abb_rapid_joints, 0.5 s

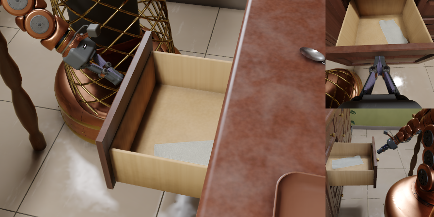R joints 26 16 24 27 24 13 -136, 533 -118 648, 44 62 -64, 81 -58 0, 0. Torso joints 417. Camera 1355 -260 1419, -65 21 -74, 35 94 -5
MoveAbsJ [25.9,16.2,24.3,27.0,23.7,12.8,-136.4], vmax, fine, tool0;
g_MoveTo 0.0;
Set_torso [416.9];

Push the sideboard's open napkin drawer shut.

MoveAbsJ [23.5,16.1,24.9,27.2,24.5,12.2,-136.0], vmax, fine, tool0;
g_MoveTo 0.1;
